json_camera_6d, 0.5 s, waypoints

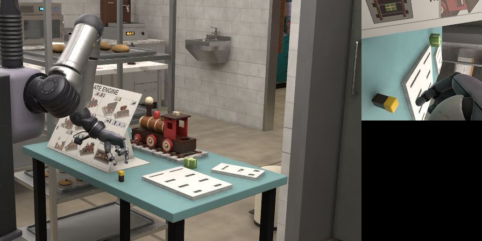R -199 135 1837, 32 88 -36, 85 -10 52, 16, tips 13 19 104, 13 60 105, 6 36 62, -8 34 55. Base. Camera 615, 2 -97 -22
{"arm": {"position": [-0.199, 0.135, 1.837], "rotation": [-0.420, 0.469, 0.777, 0.848, -0.101, 0.520], "gripper": 0.016, "thumb": [0.013, 0.019, 0.104], "index": [0.013, 0.060, 0.105], "middle": [0.006, 0.036, 0.062], "ring": [-0.008, 0.034, 0.055]}, "base": [0.000, 0.000, 0.000]}

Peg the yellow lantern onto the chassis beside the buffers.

{"arm": {"position": [-0.197, 0.166, 1.844], "rotation": [-0.516, 0.484, 0.707, 0.757, -0.130, 0.641], "gripper": 0.013, "thumb": [0.013, 0.022, 0.104], "index": [0.013, 0.057, 0.105], "middle": [0.006, 0.036, 0.063], "ring": [-0.008, 0.034, 0.055]}, "base": [0.000, 0.000, 0.000]}
